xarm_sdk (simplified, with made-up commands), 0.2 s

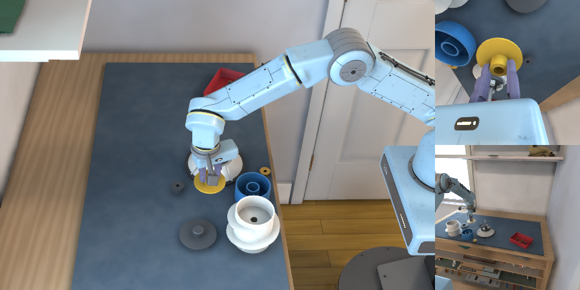R 689 73 119, 0 0 -100, 93 36 0, 27. Base. Camera 732 1052 1158, -5 -72 -69, -100 4 4
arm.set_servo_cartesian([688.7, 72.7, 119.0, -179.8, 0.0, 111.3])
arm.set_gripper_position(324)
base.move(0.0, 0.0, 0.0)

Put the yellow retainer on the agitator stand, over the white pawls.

arm.set_servo_cartesian([684.6, 46.3, 160.9, -179.7, -0.1, 111.2])
arm.set_gripper_position(0)
base.move(-0.1, 0.0, 0.0)
